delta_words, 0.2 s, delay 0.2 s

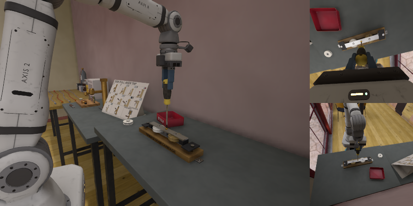R 50 78 598, -2 100 0, 44 1 -90, 30. Camera 1170, 0 24 97, 100 0 0

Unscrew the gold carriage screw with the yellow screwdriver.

R up 5 cw 41 close 9
